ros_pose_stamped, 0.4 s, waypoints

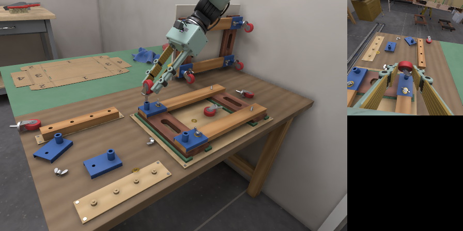R 954 14 968, 1 70 -72, 100 -1 0, 48. Base. Camera 357 417 1297, 64 -55 -54, -62 -78 7
pose: {position: {x: 0.9542, y: 0.0137, z: 0.9681}, orientation: {x: -0.656, y: -0.654, z: -0.268, w: 0.264}}
gripper: {position: 0.0477}
base: {forward: 0.0000, left: 0.0000, turn_left: 0.000}

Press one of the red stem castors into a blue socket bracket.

pose: {position: {x: 0.9535, y: 0.0132, z: 0.9583}, orientation: {x: -0.656, y: -0.654, z: -0.269, w: 0.265}}
gripper: {position: 0.0376}
